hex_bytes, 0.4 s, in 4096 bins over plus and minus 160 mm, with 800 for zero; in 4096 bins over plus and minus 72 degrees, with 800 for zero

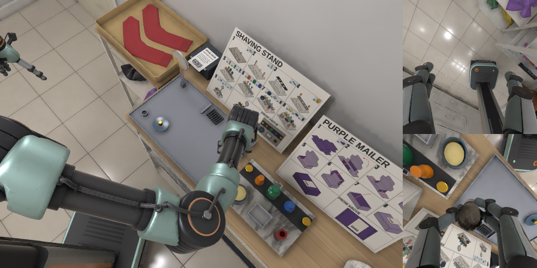R 101 872 329, -1 100 0, -100 -1 8, 16, tips 0 -18 145, 12 16 146, -12 15 146. L -667 843 634, 0 100 0, 98 0 -20, 126, tips 0 75 145, 12 -74 147, -12 -74 147. Base. Camera 1032, 0 91 41, 100 0 0

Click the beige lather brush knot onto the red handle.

7F07F480C800800800FCB80080080080080080080080080081280A8078008008000008008008008008008008008008009877186DF
